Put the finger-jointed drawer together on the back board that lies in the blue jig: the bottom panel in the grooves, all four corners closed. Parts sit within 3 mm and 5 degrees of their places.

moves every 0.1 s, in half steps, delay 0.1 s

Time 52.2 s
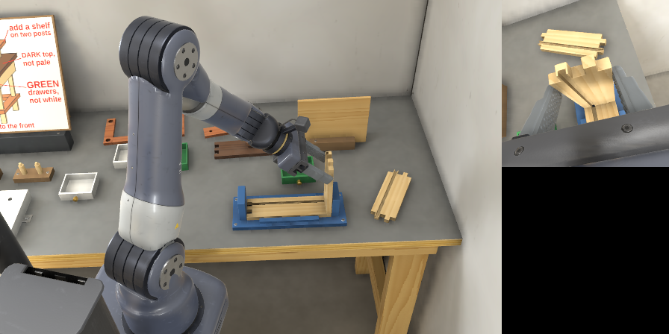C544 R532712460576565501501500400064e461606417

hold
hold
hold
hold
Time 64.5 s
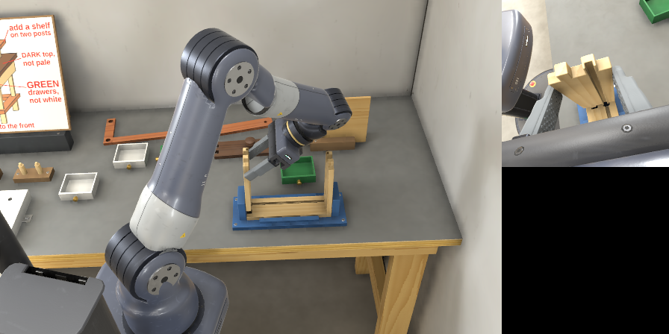C544 R486707460424565499499500600059e482615419

R499506499
R499508499500500503500
R499512499
R499514499
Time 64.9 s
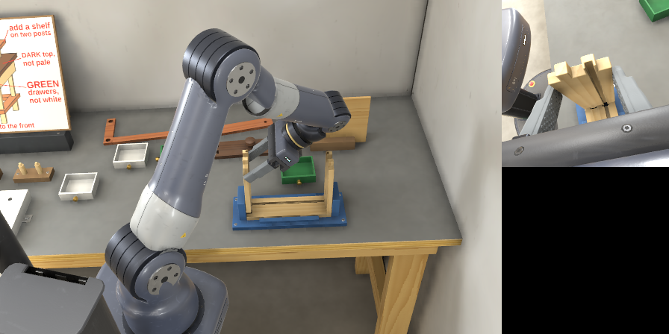C544 R486709460423564499499500600059e483615420

R499514499
R499512499
hold
hold
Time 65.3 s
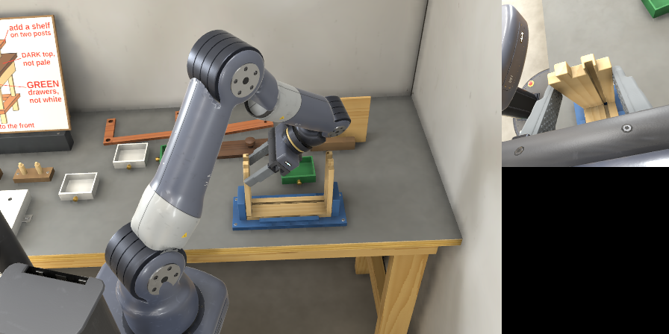C544 R486712460423564499499500600059e484617421

R499500499
hold
R499500499500500500523
hold
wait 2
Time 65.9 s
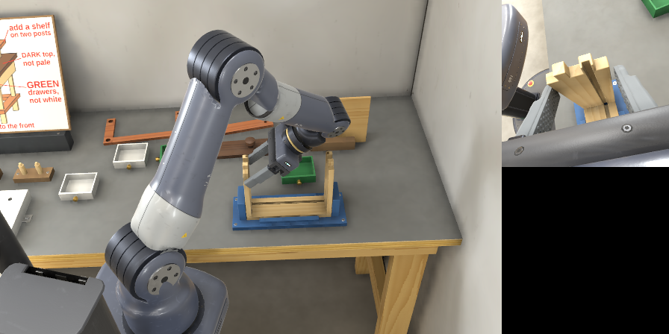C544 R486712460423564499499500600070e484617421

hold
hold
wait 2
R514480500
R531458502500500500460
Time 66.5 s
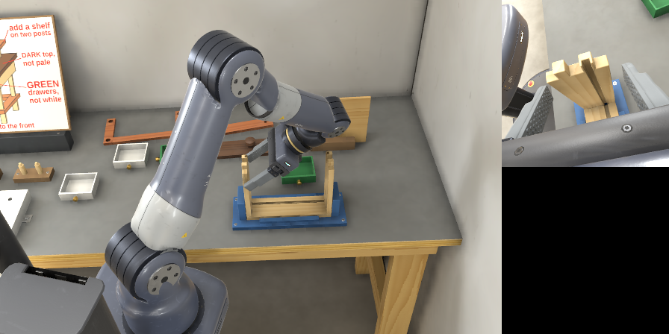C544 R486712460423564499499500600082e484617421

R546444510501500496460
R556438523501500490460
R556448545500500480465
R554462568499500472500
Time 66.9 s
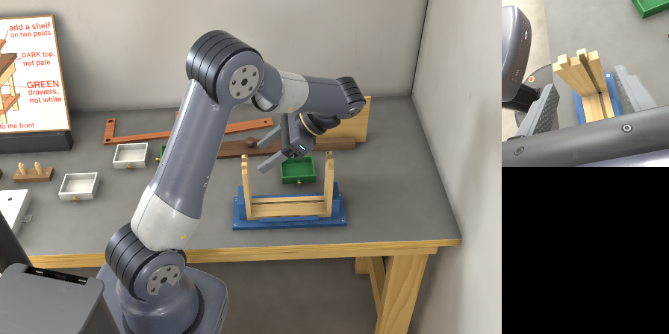C544 R495701463426567500499500600062e484616419

R547472581499500469500
R547476584501502467500
R546482585501502467500
R543486588502502466500
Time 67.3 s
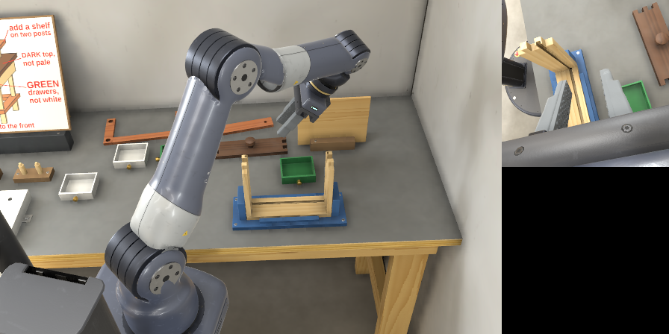C544 R507694479443582499500501600036e483618425

R542490590501500467500
R542492590501500467500
R543498591501502467500
R542502590501502467500
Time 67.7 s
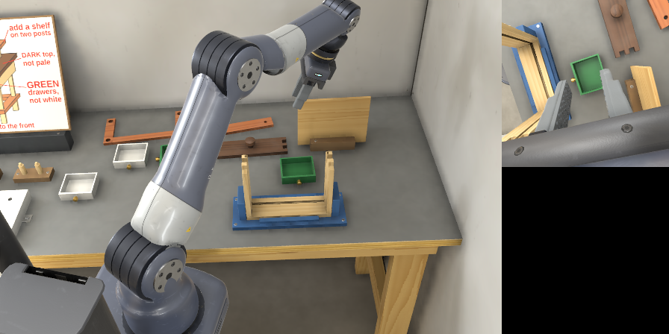C544 R517691499465594499500501600036e484625436

R539514587502500469500
R534528577502500472500
R521540550501500482500
R508542521500500492500
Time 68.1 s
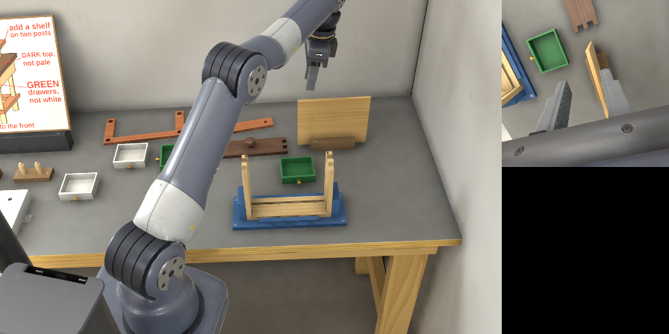C544 R526694518487599500501500600036e485639449

R503524503
R501508499
hold
hold
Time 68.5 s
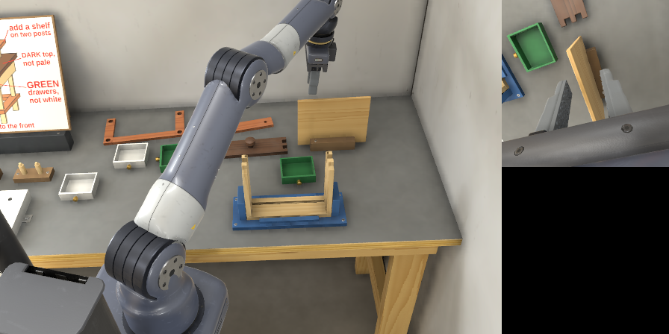C544 R527700521491600500501501600036e486642451

hold
hold
R500498497
hold
R500498497
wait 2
R496522493
R494548489501498499500
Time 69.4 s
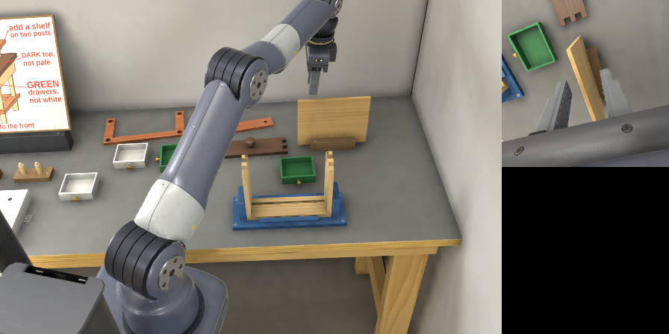C544 R527700521491600500501500600036e486642451

R493564487500496500500
R493564490500496500500
R497552494
R498534496
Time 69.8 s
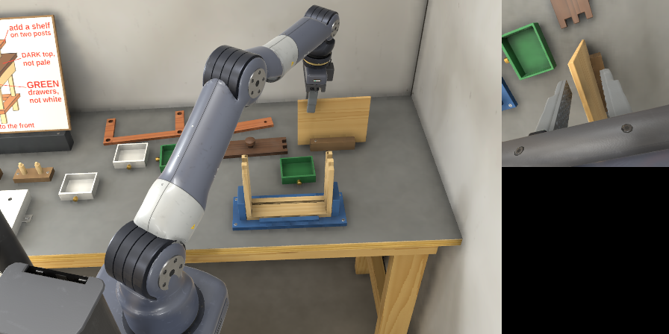C544 R526714519491600500499500600036e485640450

R500516497
hold
hold
R499498499500500500464
hold
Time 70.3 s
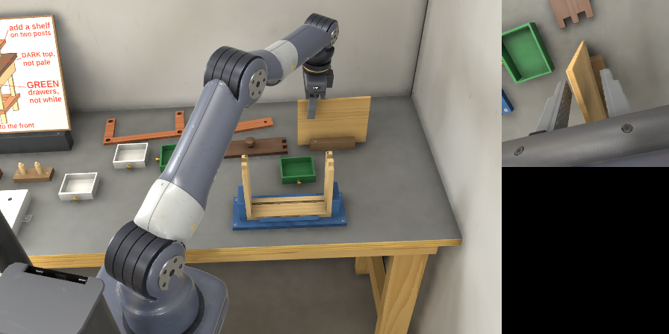C544 R526717519491600500499500600036e485641451

hold
hold
hold
hold
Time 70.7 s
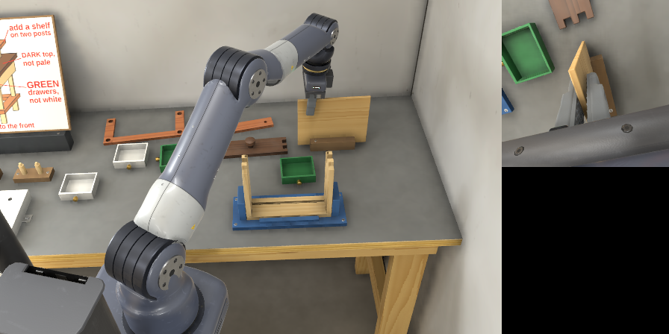C544 R526717519491600500499500600006e485641451

hold
R500498497500500500500
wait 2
R500474497
R500450497
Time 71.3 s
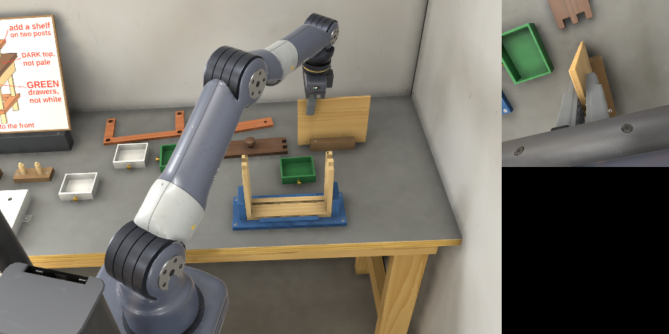C544 R526717519491600500499500600006e485641451

R500442497
R500452497
R499472499
hold
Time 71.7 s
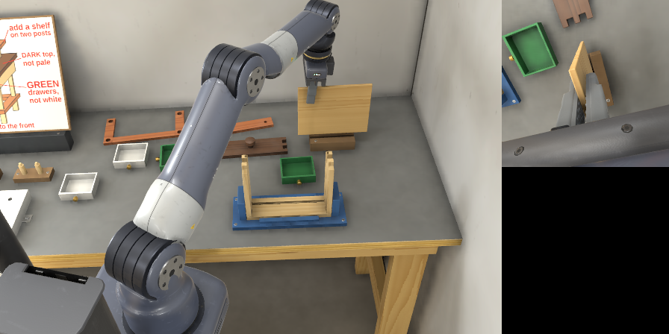C544 R526707519491600500499500600006e485639449

R499498499
hold
R500494497
R500470497500498500500
R501444496500494500500
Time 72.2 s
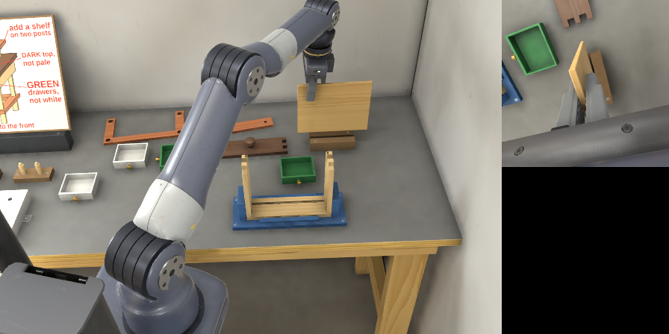C544 R526706519491600500499500600006e484639449

R501440490501482499500
R500450483501470499500
R498456482501464499500
R500464483500464500500
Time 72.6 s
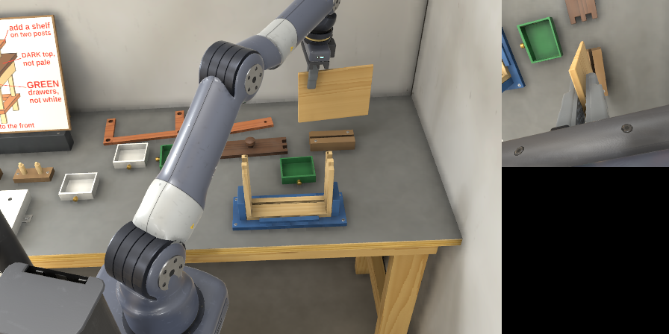C544 R526695517492600499486500599006e484636448

R501466484501464501500
R501466484503464500500
R498466482501462499500
R498468482500462500500
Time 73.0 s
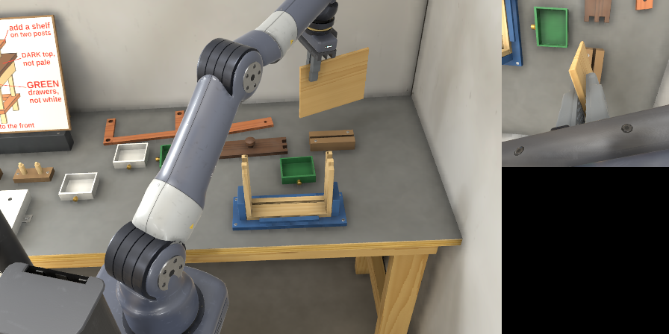C544 R526687514492600498459498591006e483634446

R500468483500464500500
R501468482501464499500
R500468480501464499500
R500468480501464499500
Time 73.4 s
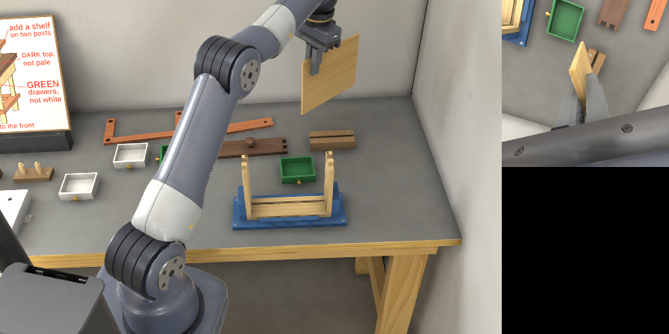C544 R526680510493600496435498576006e482631444

R500468480500464500500
R498468479501464501500
R500468480503464500500
R499468477501464499500
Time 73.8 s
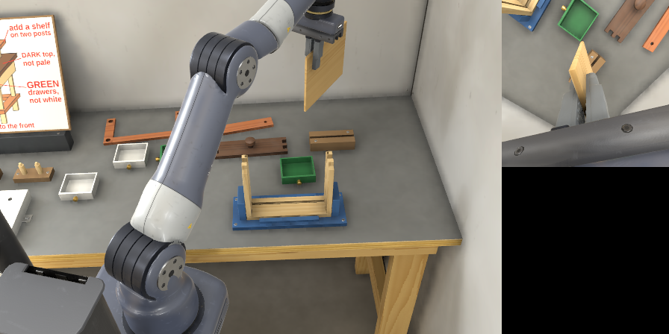C544 R526674506494600495416498554006e481628441

R499472477500464500500
R501470479500464500500
R502470477501464499500
R501472476503464500500
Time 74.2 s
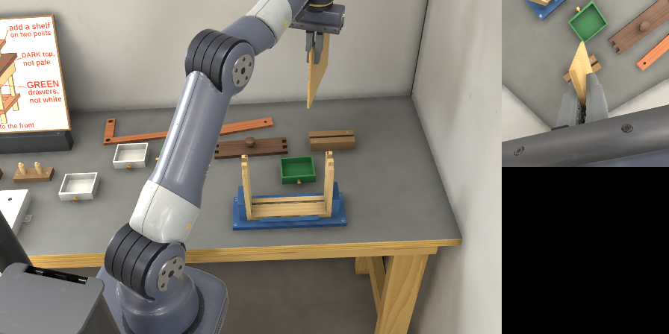C544 R526667502495600494404497529006e480625438

R499472475503464500500
R498472476501462499500
R499472475500462500500
R499474475501464501500
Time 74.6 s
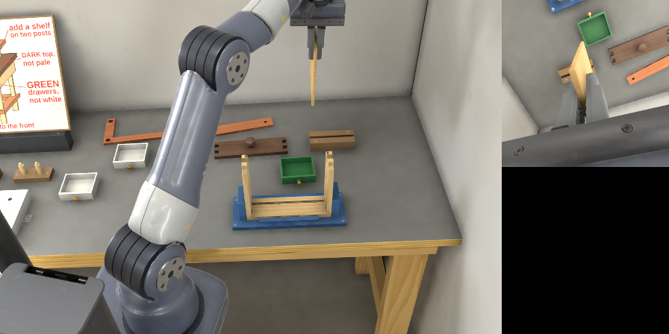C544 R526662497498600494400498501006e478621434

R501474473503464500500
R499476472501464499500
R501476470501464499500
R501478470501464501500
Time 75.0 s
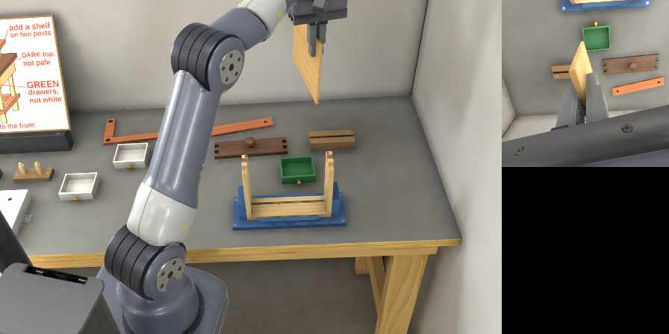C544 R526656491499600494404498473006e476617430

R499480469501464501500
R498482468501464499500
R499484466501464499500
R499486466501462501500
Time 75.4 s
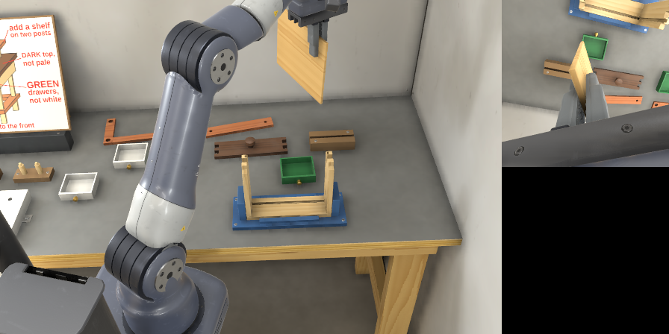C544 R526653485501600495415498447006e474613424

R499492466501464501500
R499494466503464500500
R501498465501464499500
R499502463500464500500
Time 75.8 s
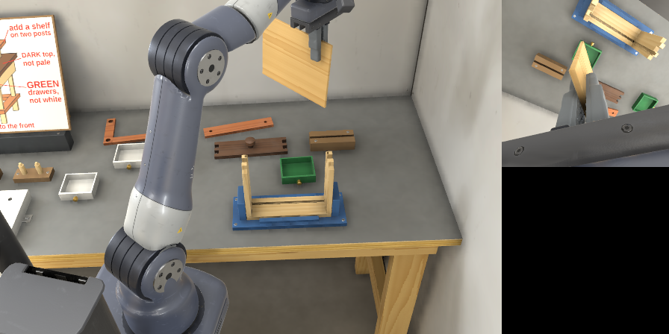C544 R526651478502600496433498425006e471609418

R499506466501464501500
R498510468501462501500
R499516469501462499500
R499518472501464499500
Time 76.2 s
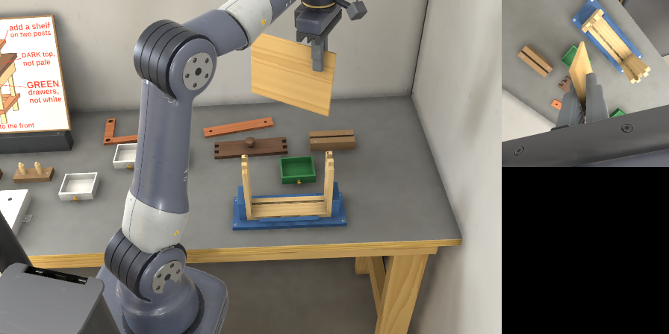C544 R526653470502600497457499410006e467606411

R499522475501464501500
R498526479501464501500
R498536482500464500500
R498544484500468500500
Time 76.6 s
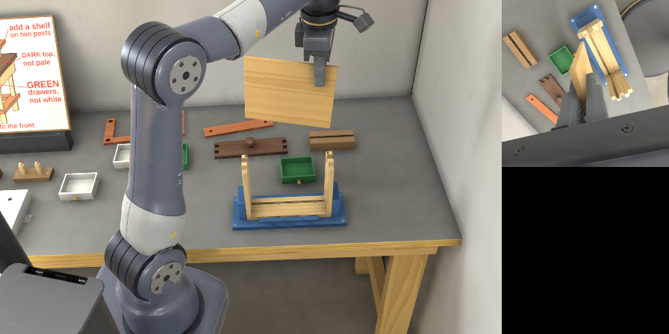C544 R526658465503600499484500401006e464604407

R500550492501480501500
R500550494501492501500
R500532497500498500500
hold
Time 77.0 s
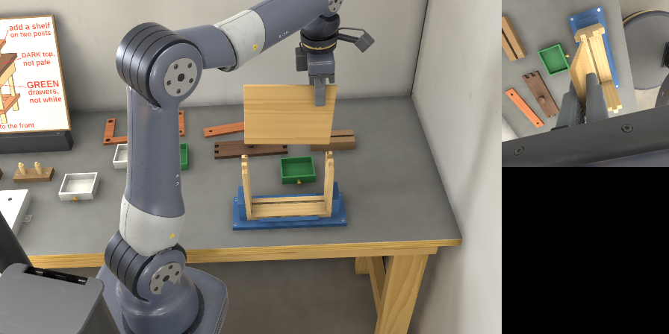C544 R526669463503600500500500400006e463603405

hold
hold
R497502497
R494508494
R496508496
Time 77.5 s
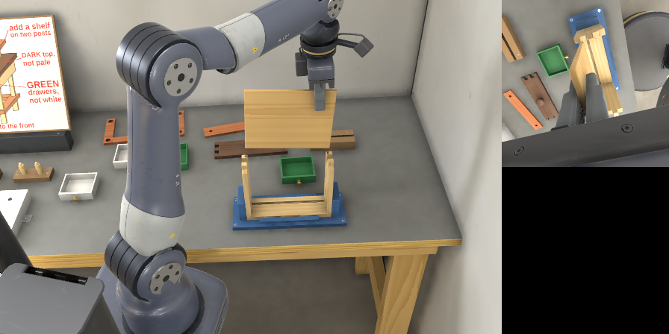C544 R525670463503600500501500400006e463603405

R500506497
R500508497
R499510499
R503508500
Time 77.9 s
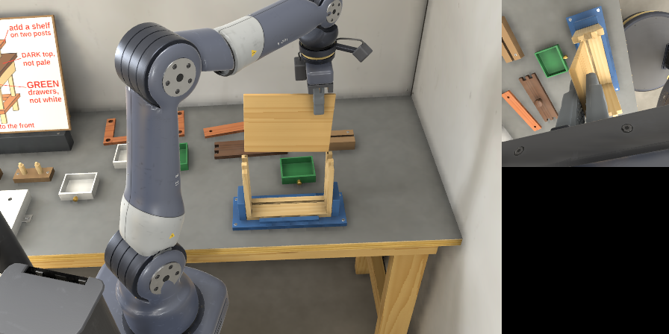C544 R525673462503600500501500400006e463603405

R504508501
R503506500
R501506499
R501508499
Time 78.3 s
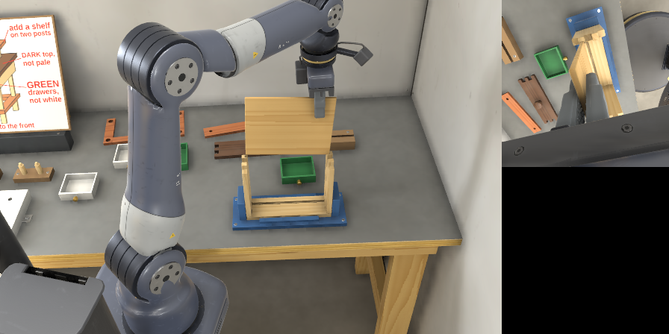C544 R526675463503600500501500400006e463603406

R500508500
R499508499
R499508499
hold
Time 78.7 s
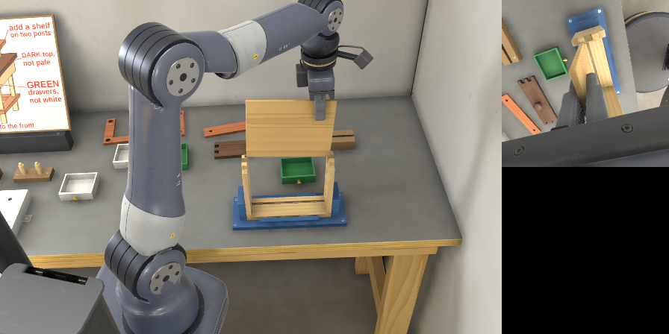C544 R526677463503600500501500400006e464604406

hold
hold
R494528497501500496500
R489558497501500493500
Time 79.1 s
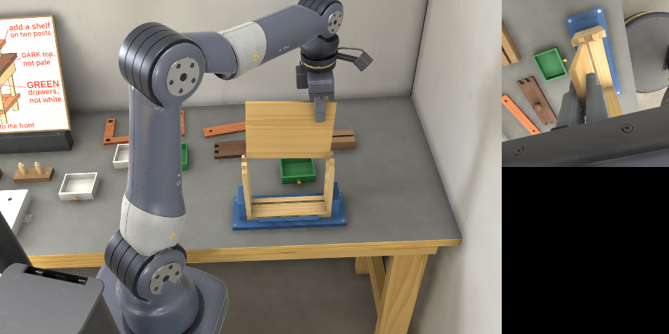C544 R526677463503600500501500400006e464604406

R489576497500500494500
R494582497498500496500
R499586499
R499584499
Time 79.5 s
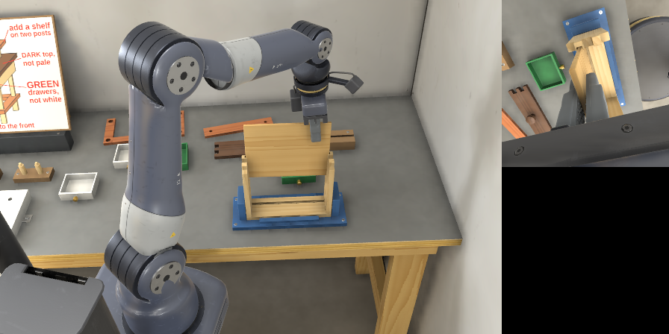C544 R524693462508600500501500400006e464604407

R499572499
R499556499
R500530497
hold
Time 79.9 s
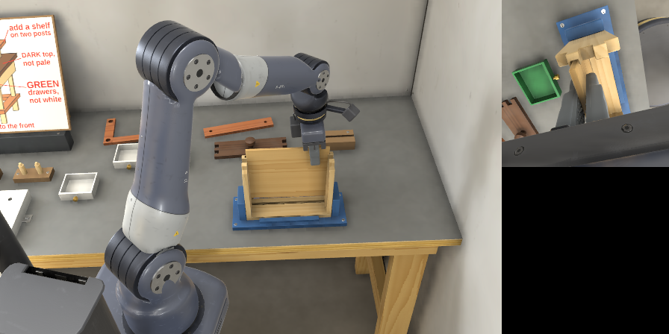C544 R524709462508600500501500400006e469607412

hold
hold
R500502500
R500506500
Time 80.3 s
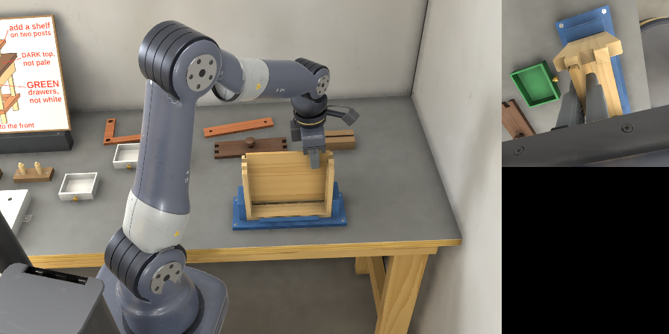C544 R524710462508600500501500400006e469607412

R500508500
R500508500
R500508500
R499508499
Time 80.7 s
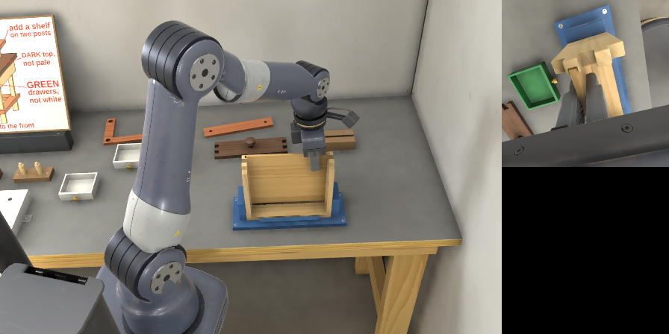C544 R524712462508600500501500400006e470607413

R499508499
R499510499
hold
hold
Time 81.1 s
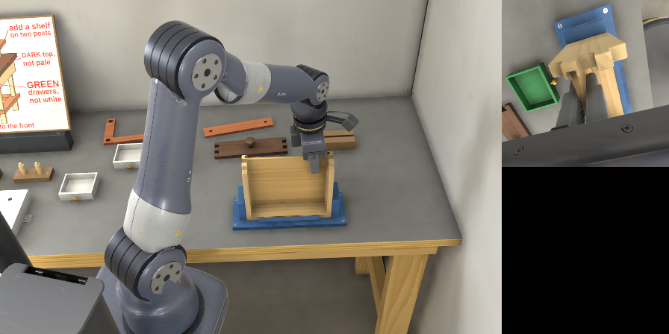C544 R524714463508600500501500400006e471608414

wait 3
R500502500
hold
hold
R500502500500500500519
hold
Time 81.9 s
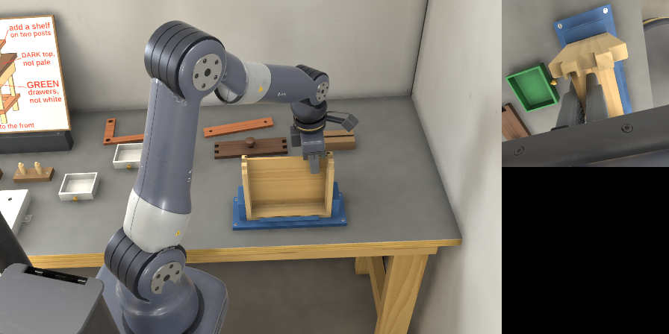C544 R524714463508600500501500400006e471608414

hold
hold
hold
hold
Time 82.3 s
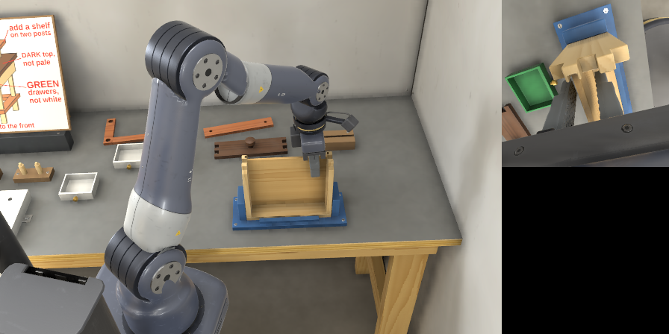C544 R524715463508600500501499400025e471608414

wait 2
R499472499
R499442499501500501540
R500428497502500510540
R503426497500500520540
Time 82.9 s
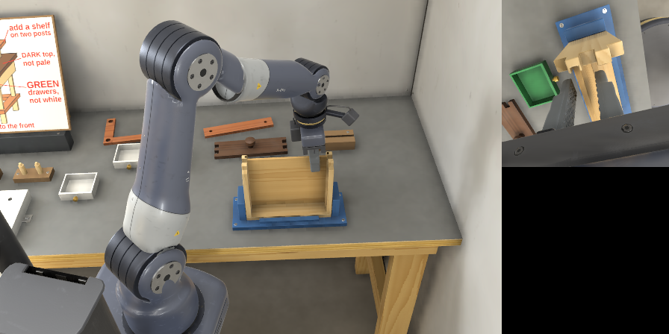C544 R524709463508600500501500400029e469606412

R507432496498500528540
R510442493498500534537
R512448490501500537500
R515454490499500535500
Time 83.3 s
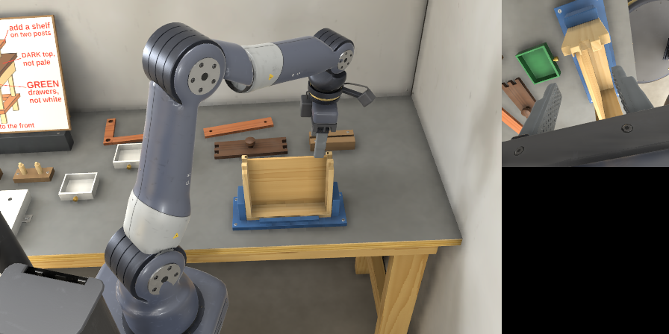C544 R525694462488599500501500400065e472607411

R515472490499500527500
R514488491500500520500
R506498494500500511500
R500500497
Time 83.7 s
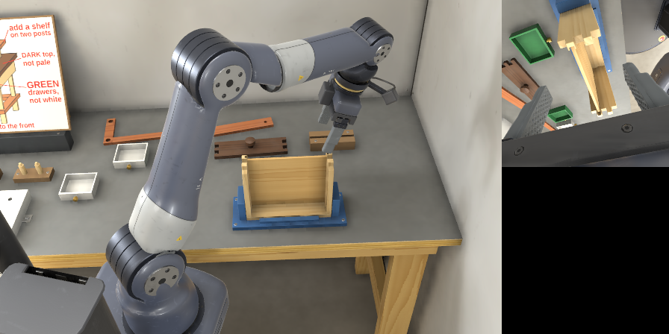C544 R529687460468595500501500400084e481611413

hold
hold
R492482517
R483468541
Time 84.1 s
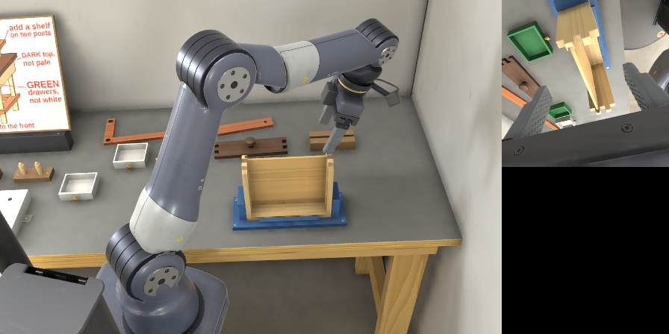C544 R529687460466594500501500400084e482612413

R470480566500500497500
R462506583
R461526587500500497500
R462540586500500497500
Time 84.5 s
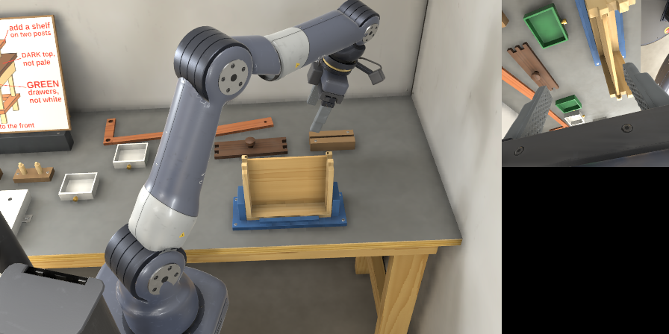C544 R522685475467595500501500400084e480613419

R464550581500500497500
R465558577501500496500
R468564571
R469570567501498499500
